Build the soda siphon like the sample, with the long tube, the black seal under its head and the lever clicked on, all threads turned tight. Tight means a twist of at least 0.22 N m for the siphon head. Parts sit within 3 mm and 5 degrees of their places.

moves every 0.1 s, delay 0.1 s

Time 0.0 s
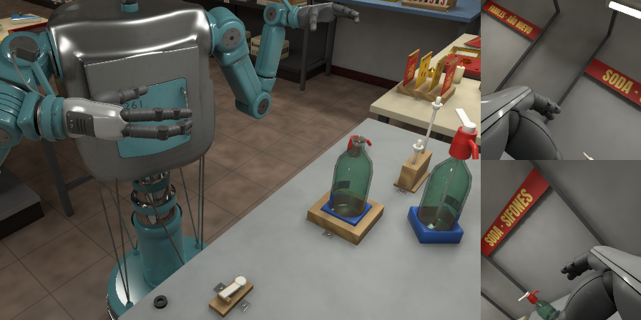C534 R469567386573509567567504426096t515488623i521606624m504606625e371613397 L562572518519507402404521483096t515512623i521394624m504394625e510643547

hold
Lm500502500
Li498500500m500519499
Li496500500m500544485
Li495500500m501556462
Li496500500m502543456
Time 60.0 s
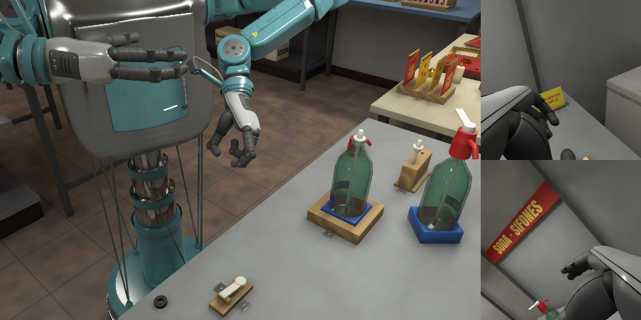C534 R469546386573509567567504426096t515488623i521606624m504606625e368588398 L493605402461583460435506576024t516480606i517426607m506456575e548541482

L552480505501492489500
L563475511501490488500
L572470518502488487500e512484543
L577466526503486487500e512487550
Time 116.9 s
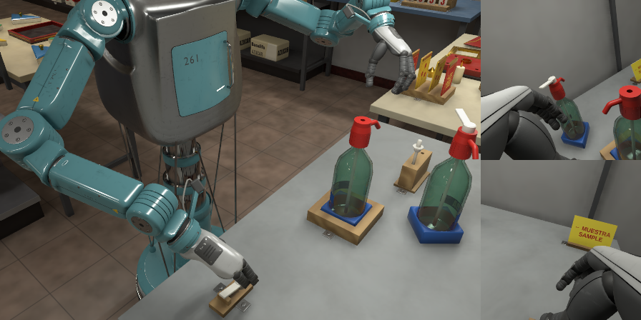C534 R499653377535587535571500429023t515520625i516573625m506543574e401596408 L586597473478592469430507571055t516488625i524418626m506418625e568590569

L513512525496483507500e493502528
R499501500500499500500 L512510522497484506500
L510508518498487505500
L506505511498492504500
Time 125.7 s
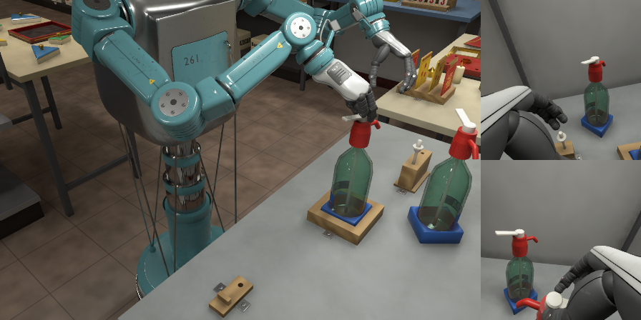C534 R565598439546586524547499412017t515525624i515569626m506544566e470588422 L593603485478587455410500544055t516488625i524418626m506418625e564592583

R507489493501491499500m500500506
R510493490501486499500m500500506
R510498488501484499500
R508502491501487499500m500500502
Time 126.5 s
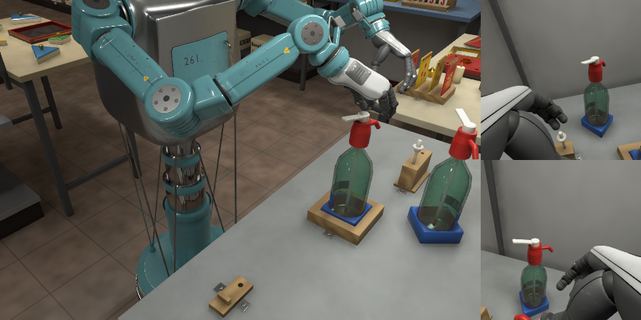C534 R569594434539584537568500427023t515520624i515573625m506543574e469585418 L593603485478587455410500544055t516488625i524418626m506418625e564591583

hold
R500501500
R500503500
R500504500
R500505500
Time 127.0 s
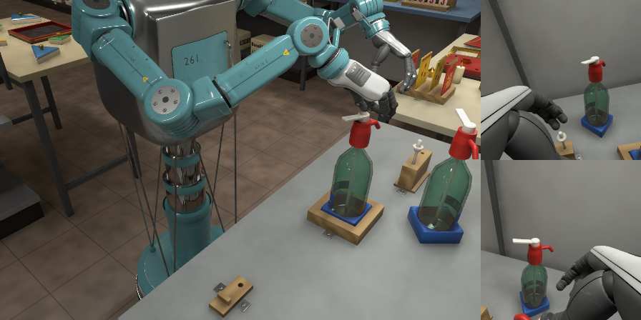C534 R569595434539584537568500427023t515520624i515573625m506543574e468586418 L593603485478587455410500544055t516488625i524418626m506418625e564591583

R500506501
R500508501
R501510500
R501512500
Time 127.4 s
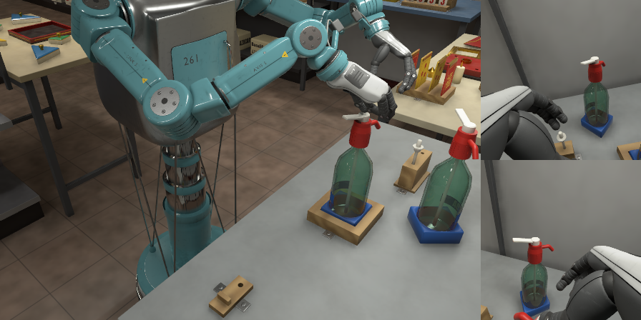C534 R569596434540584537569500427022t517521624i515573625m506543574e468586418 L593603485478587455410500544055t516488625i524418626m506418625e564591583

R501514501t496499500e498503500
R501516501
R502517501t493499500
R502519502t491499500
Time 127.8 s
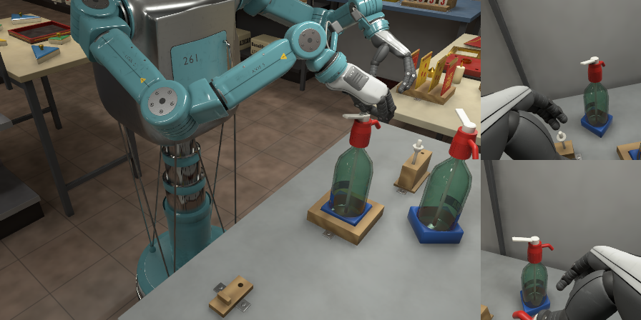C534 R569596434540583538569500427022t520521624i515573625m506543574e467586418 L593602485478587455410500544055t516488625i524418626m506418625e564591583

R503521502t490499500
R503523502t488498501
Rt486498501
R503523501t485498501 L503501499
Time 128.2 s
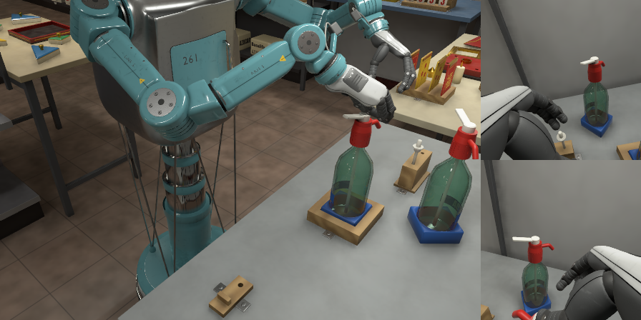C534 R569597434541583539569500427022t522521623i515573625m506543574e467587418 L592602485478587455410501544055t516488625i524418626m506418625e564591583

Rt483497500
Rt482497500
R503502499500500500500t481497500 L503502499
Rt479498500
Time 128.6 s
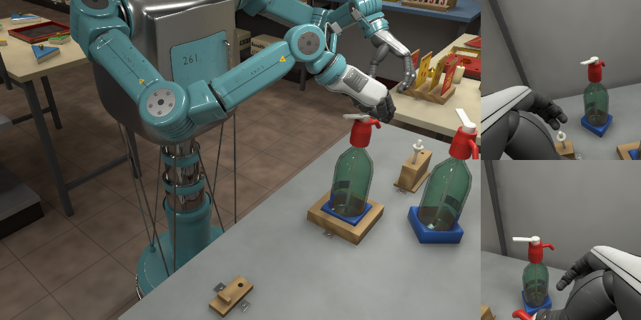C534 R569597434541582540569501428022t521521624i515573625m506543574e467587418 L593602485478587455410501544055t516488625i524418626m506418625e564591583

Rt483497499
hold
hold
Rt490498499
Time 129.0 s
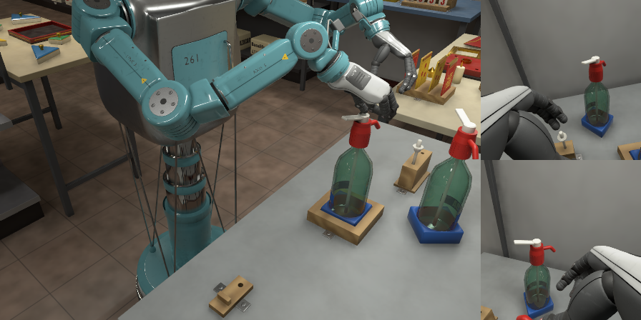C534 R570595434541582541569501428022t512521625i515573625m506543574e467586418 L593603485478587455410500544055t516488625i524418626m506418625e564591583

hold
R499506498t492498499
R499500498
R499491498t493494499i500504500
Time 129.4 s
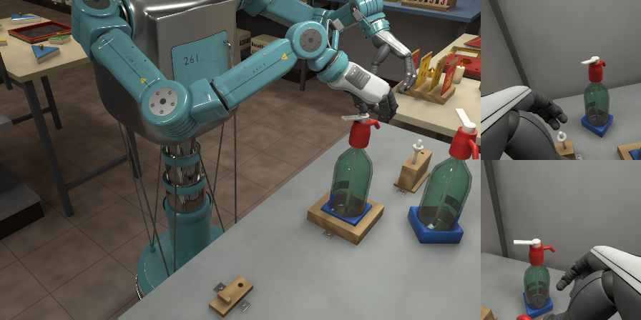C534 R569595434541582540569501428023t511520625i515573625m506543574e467586418 L593603485478587455410500544055t516488625i524418626m506418625e564591583

R498480497t495488499i500509500
R495473496t506485500i500514500
R491477493t509489500i500513500
R490484490t509494500
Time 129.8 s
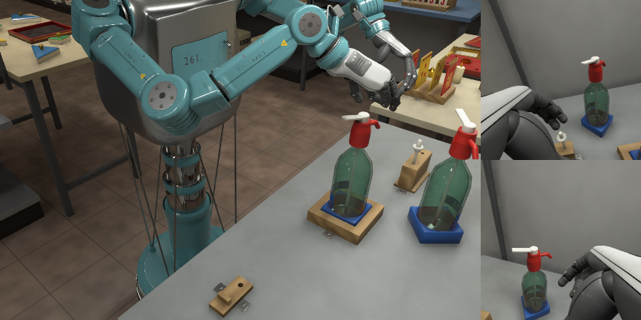C534 R568587432541582539569501428041t508508624i515584625m506543574e468583417 L593603485478587455410500544055t516488625i524418626m506418625e564591583

R489489489t505498500
R489490489
R488490489
R488491488
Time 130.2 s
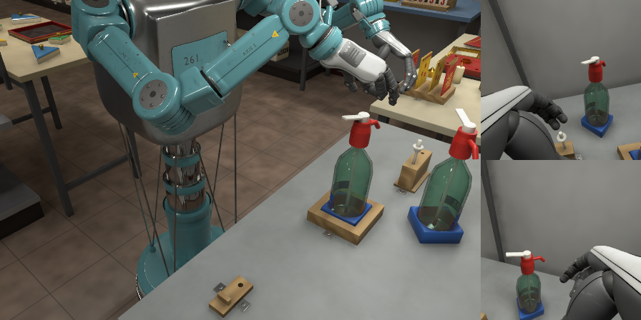C534 R563582428541582539569500428047t515504624i515589625m506543574e465581414 L593603485478587455410500544055t516488625i524418626m506418625e564591583

R489491488
R489491489
R490492491
R492494493e493494493
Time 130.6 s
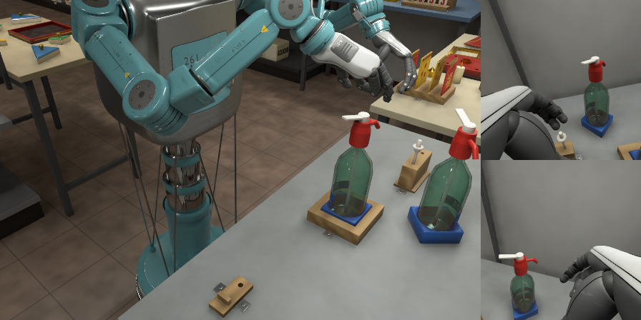C534 R558578423541582539569500428047t515504624i515589625m506543574e462580411 L593603485478587455410500544055t516488625i524418626m506418625e564591583

R496497496e496495496
hold
hold
hold
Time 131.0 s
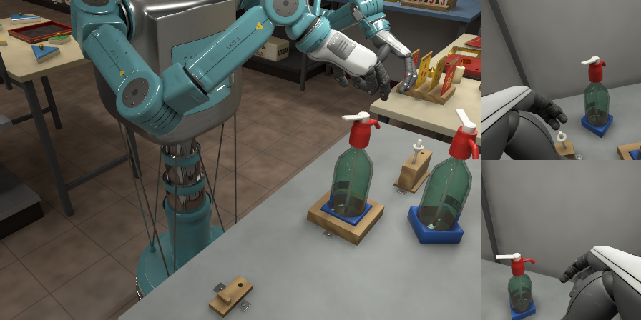C534 R557577421541582539569501428047t515504624i515589625m506543574e460578409 L593603485478587455410500544055t516488625i524418626m506418625e564591583

hold
hold
hold
hold
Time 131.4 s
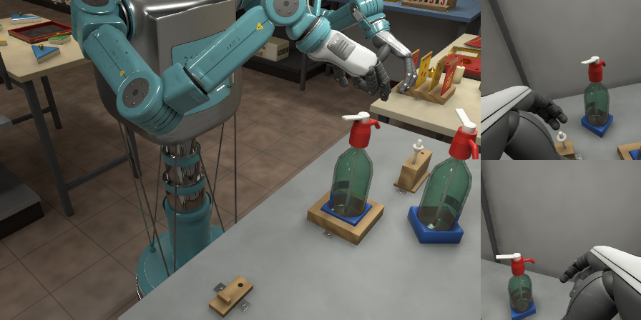C534 R557577422541582539569501428047t515504624i515589625m506543574e460578409 L593603485478587455410500544055t516488625i524418626m506418625e564591583

hold
hold
hold
hold
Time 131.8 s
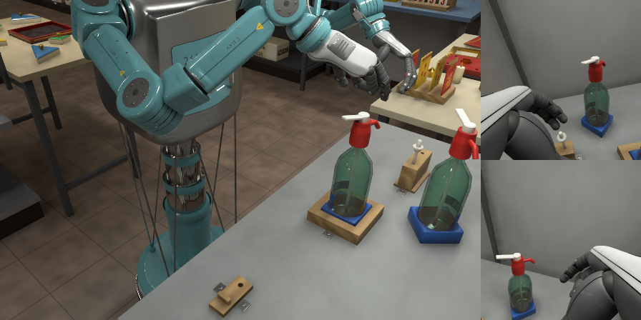C534 R557577422541582539569501428047t515504624i515589625m506543574e460578409 L593603485478587455410500544055t516488625i524418626m506418625e564591583

done
